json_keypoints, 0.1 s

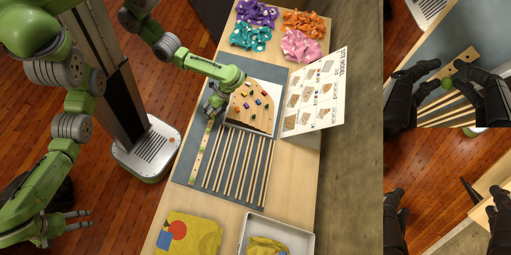R 268 -550 222, 0 0 -100, 54 84 0, 126, tips 18 -74 147, 18 74 147, -18 74 147, -18 -74 147. L 410 149 77, -13 -24 -96, 48 83 -27, 18, tips 19 17 146, 18 -17 147, -18 -18 147, -18 17 147. Base. Camera 608 -349 1028, -22 37 -90, 84 55 1
{"right": {"points": [268.3, -549.8, 341.6, 228.7, -611.4, 221.7, 307.1, -488.1, 221.4], "thumb": [18.4, -73.8, 146.7], "index": [18.4, 73.7, 146.7], "middle": [-18.4, 73.7, 146.7], "ring": [-18.4, -73.6, 146.7]}, "left": {"points": [425.9, 177.9, 192.0, 419.0, 165.0, 71.4, 400.9, 133.6, 81.7], "thumb": [18.5, 16.7, 146.5], "index": [18.4, -17.0, 146.6], "middle": [-18.4, -17.7, 146.7], "ring": [-18.4, 17.2, 147.2]}, "base": [0.0, 0.0, 0.000]}

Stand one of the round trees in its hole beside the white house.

{"right": {"points": [268.5, -549.6, 341.6, 228.8, -611.2, 221.8, 307.2, -488.0, 221.5]}, "left": {"points": [436.4, 211.4, 222.3, 428.4, 197.8, 101.9, 410.1, 166.8, 112.5], "thumb": [18.5, 17.1, 146.3], "index": [18.4, -17.2, 146.0], "middle": [-18.4, -15.7, 146.2], "ring": [-18.4, 16.4, 146.6]}, "base": [-0.1, 0.1, 0.000]}
